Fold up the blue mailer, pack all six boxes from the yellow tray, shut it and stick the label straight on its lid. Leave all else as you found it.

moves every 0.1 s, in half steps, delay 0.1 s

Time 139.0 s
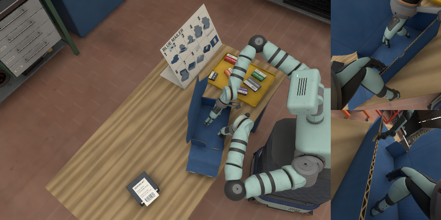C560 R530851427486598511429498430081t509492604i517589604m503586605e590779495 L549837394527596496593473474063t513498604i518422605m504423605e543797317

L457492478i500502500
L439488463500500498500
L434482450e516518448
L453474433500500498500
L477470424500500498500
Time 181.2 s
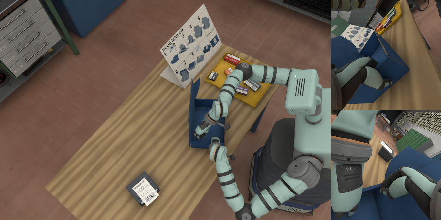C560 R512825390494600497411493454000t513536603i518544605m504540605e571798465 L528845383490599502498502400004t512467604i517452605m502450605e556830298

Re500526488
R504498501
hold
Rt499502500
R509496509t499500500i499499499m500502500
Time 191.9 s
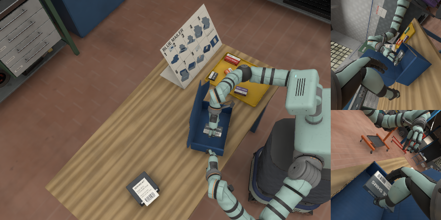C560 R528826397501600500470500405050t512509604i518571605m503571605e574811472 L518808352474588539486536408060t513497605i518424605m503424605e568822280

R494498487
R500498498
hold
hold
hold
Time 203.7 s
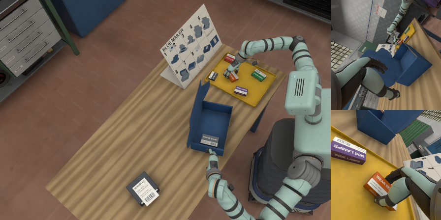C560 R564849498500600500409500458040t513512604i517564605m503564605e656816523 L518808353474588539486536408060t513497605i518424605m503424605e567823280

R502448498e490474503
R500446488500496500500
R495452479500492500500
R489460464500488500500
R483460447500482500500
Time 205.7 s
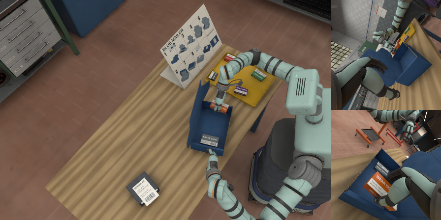C560 R538825429501600501457501410040t513512604i517564605m503564605e591812499 L518808353474589539486536408060t513497605i518424605m503424605e568822280

R472500429498486502500
R476500440498488502500
R483500451500490502500
R492498473500494502500
R499498494t500517497i500489498m501494499
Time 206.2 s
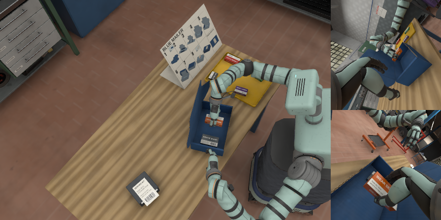C560 R531826411501600501470501405040t513512604i517564605m503564605e579812483 L518808352474588539486536408060t513497605i518424605m503424605e568822280

R502498502
hold
hold
hold
R502536500
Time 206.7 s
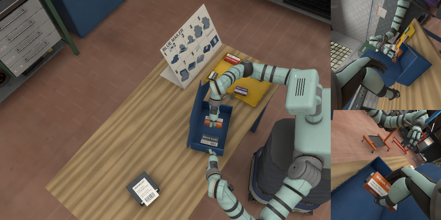C560 R530826410500600500471500404040t512512604i518564605m504564605e579812482 L518808353474588539486536408060t513497605i518424605m503424605e568823280

R502572500
R502580500
R502570500e515558492
R502550500e511544492
R504530501
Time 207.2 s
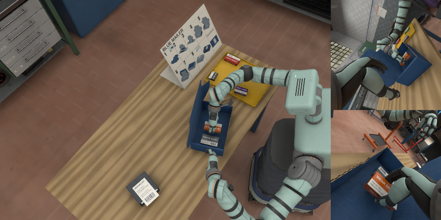C560 R530843409500600500471500404040t512512604i518564605m504565605e582824481 L518808353474588539486536408060t513497605i518424605m503424605e568822280

R504518501
R502512500t502517497
R502506500
hold
hold
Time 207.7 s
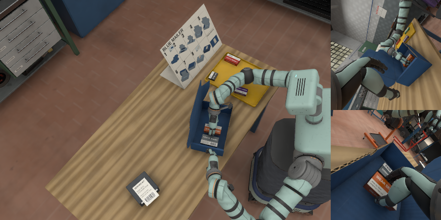C560 R530848409500600500471500404040t513512604i518563605m504564605e583828481 L518808353474588539486536408060t513497605i518424605m503424605e568822280

Rt501513498i500492499m500496499
Rt500505500i500497500m500499500
Rt500499500i500501500m500501500
Ri500502500m500502500
Rt500499500i500502500m500503500
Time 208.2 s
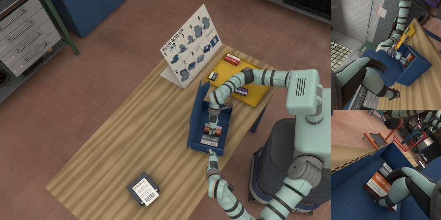C560 R530848409499600500471499404042t513509604i518564605m504564605e583828481 L518808353474588539486536408060t513497605i518424605m503424605e567823280

Rt500499500i500503500m500504500
Rt500497500i500504500m500506501
Rm500507501
R502500500m500507501
Rt500501500m500507501
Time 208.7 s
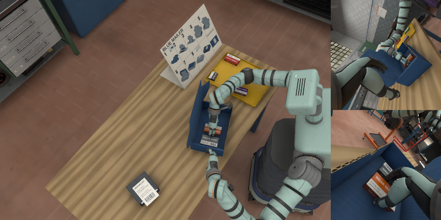C560 R530849409499600500471499404049t513506604i518569605m504567605e583828481 L518808353474588539486536408060t513497605i518424605m503424605e567823280

Rt500501500
hold
R502496500
R502474500
R502450500m500501500
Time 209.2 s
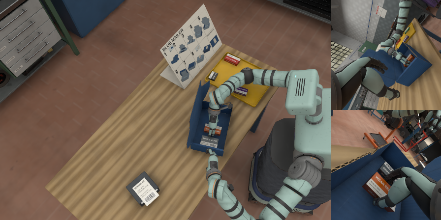C560 R530848409500600500471500404051t513507604i518569605m504572606e583828481 L518808353474588539486536408060t513497605i518424605m503424605e568823280

R505430505i500501500m500499500
R506420511m500498500
R506424515t499501500i500501500
R509438522i500501500
R514462528
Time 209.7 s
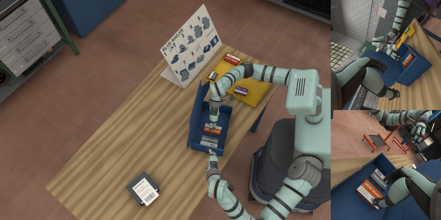C560 R531830412500600500471500404051t513507604i518570605m504571606e580816483 L518808353474588539486537408060t513497605i518424605m503424605e568823280

R521480535500500498500
R530490547504502499500
R538492556506502499500
R547492565505502497500
R552494572505502497500e547498553
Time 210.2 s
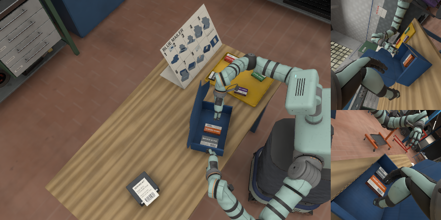C560 R537826422500600503470503405051t512508604i518570605m504571606e586812493 L518808353474588539486537408060t513497605i518424605m503424605e568823280

R556494575507502497500e553498554
R558496575507502497500
R556498575505504497500
R556498573
R560502573502504498500
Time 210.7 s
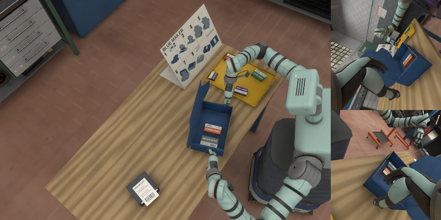C560 R551825442502600507467507406051t512508604i518570605m504571606e602810509 L518808353474588539486537408060t513497605i518424605m503424605e568823280

R564508572502506498500
R566516574500506498500e598498538
R566520574500506498500e606496534
R561520565e600488524
R551516552503504496500e577486513
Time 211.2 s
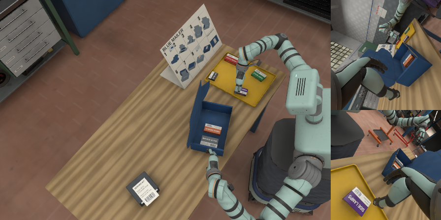C560 R570829465502600508462508408051t512508604i518570605m504571606e630808522 L518808353474588539486537408060t513497605i518424605m503424605e568823280

R528508530e542492506
R511502510
hold
R502498500500500500500
hold
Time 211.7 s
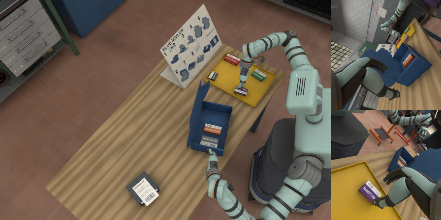C560 R575831470503600508461509409051t512508604i518570605m504571606e641805523 L518808353474588539486536408060t513497605i518424605m503424605e567823280

hold
R502520498500502500500t500499500i500502500m500501500
R502542498500506500500
R502548498500506500500i500501500
R502546498500504500500
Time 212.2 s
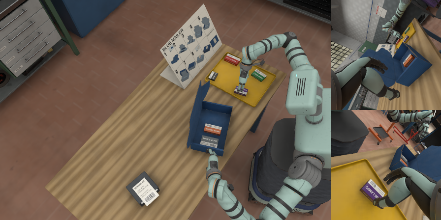C560 R575837470504600508458509410052t512507604i518572605m504572606e642808523 L518808353474588539486536408060t513497605i518424605m503424605e567823280

R502540498
R502534500
R502528500
R502522500
R502510498
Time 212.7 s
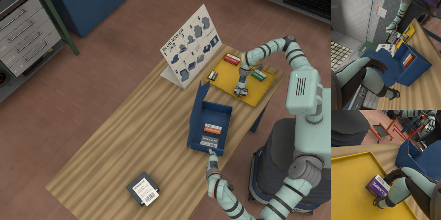C560 R575848470504600508457509410052t512507604i518572605m504572606e644815523 L518808353474588539486536408060t513497605i518424605m503424605e567823280

R502502500
R502502500m500501500
hold
Rt500503500i500497500m500498500
Rt500505500i500495500m500495500
Rt500505500i500495500
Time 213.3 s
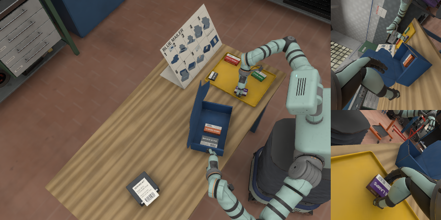C560 R575848469503600507457508410049t512508604i518570605m504569605e644816523 L518808353474588539486536408060t513497605i518424605m503424605e567823280

Rt500505500i500495500m500495500
Rt500504500i500495500m500495500
Rt500504500i500495500m500495500
Rt500499500i500495500m499500500
Rt500501500i499500500m500499500
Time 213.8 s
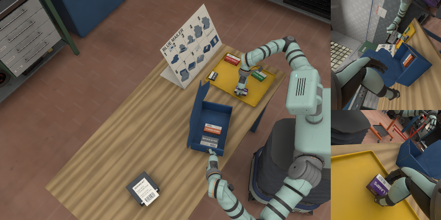C560 R575849470504600508457509410038t513513605i518563605m504563605e644816523 L518808353474588539486536408060t513497605i518424605m503424605e568823280

Rt500507499i500497499m500498499
Rt501515498i500494499m500495499
Rt501518497i500490498m500494498
Rt501516497
Rt501516497i499489498m500492498
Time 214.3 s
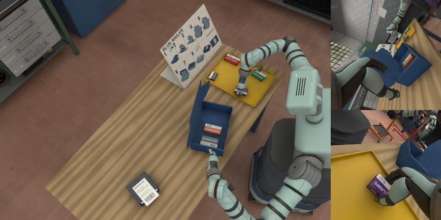C560 R575849470504600508457509410035t513515604i518562605m503563605e644816523 L518808353474588539486536408060t513497605i518424605m503424605e567823280

hold
hold
Rm500493499
R502494500
R502472500
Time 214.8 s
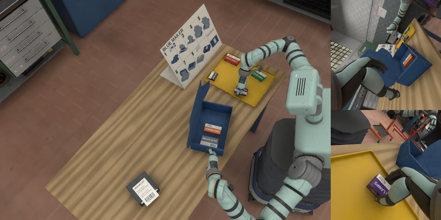C560 R575849470504600508457509410035t513515604i517562605m503562605e644816523 L518808353474588539486536408060t513497605i518424605m503424605e567823280

R500448498
R495442491
R486444482498498500500
R474446468498496500500
R462448454500494500500e415502486
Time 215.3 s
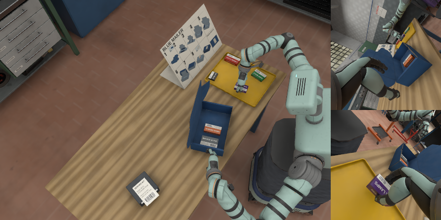C560 R572836467504600508458509410035t513515604i517562605m503562606e639809523 L518808353474588539486536408060t513497605i518424605m503424605e568823280

R451454444500494502500
R446460438500494502500
R447468436500492502500
R447478436500492502500
R443488433498494502500
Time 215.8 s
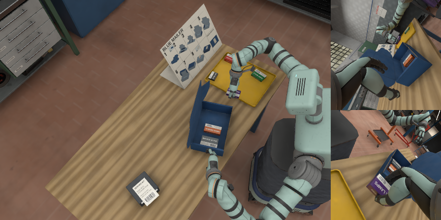C560 R560826452504600509464509407035t513515604i517562605m503562606e614808516 L518808353474589539486536408060t513497605i518424605m503424605e568822280

R438496428498496502500
R432502424500494502500
R431504421500494502500e418516424
R440504429498496502500t500517497e434516428
R452502443497496504500e450510438
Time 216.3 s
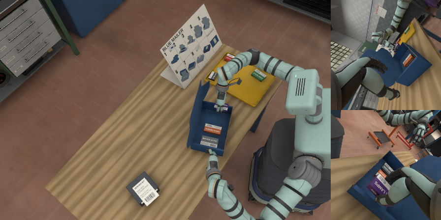C560 R540826430504600509470510405035t513515604i517562605m503562606e590809499 L518808353474589539486536408060t513497605i518424605m503424605e568822280

R474500468499498504500
R493500491
R502498502
hold
hold
